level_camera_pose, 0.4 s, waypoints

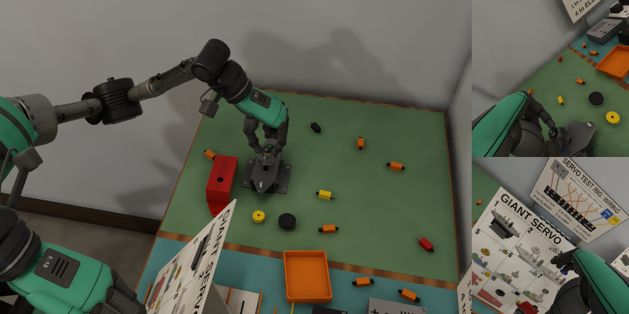R -179 593 301, 0 100 0, 98 0 -22, 96, tips 15 -12 123, 21 106 124, 4 106 125, -13 107 122, -28 104 102. L 57 738 727, 5 100 -1, -98 5 21, 10, tips 15 -28 124, 15 -61 125, 7 -44 69, -10 -41 61, -21 -40 55. Base. Camera 1645, -1 72 69, 100 1 0
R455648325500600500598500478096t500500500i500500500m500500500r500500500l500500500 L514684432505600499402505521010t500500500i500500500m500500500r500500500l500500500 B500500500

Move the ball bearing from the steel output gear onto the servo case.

L515676436505600499402505521000t500496499i500503499r500499499
